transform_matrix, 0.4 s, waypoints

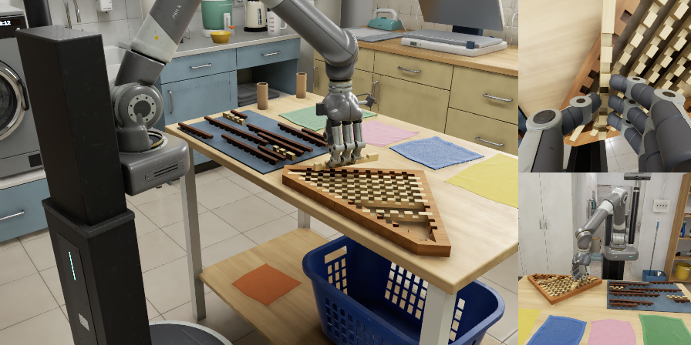R 463 -327 83, -3 -7 -100, -44 -90 8, 8, tips 0 -17 176, 30 14 178, 0 14 178, -30 14 178. Base. Camera -572 -1050 612, 65 64 -42, 70 -72 -2
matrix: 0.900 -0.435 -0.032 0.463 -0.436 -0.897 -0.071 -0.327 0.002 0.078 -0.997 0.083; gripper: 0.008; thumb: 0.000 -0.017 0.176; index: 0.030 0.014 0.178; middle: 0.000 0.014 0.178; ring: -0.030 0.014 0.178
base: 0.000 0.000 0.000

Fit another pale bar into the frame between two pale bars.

matrix: 0.696 -0.716 -0.059 0.415 -0.718 -0.693 -0.065 -0.439 0.006 0.088 -0.996 0.083; gripper: 0.000; thumb: 0.000 -0.002 0.169; index: 0.030 0.006 0.175; middle: 0.000 0.007 0.175; ring: -0.030 0.008 0.175
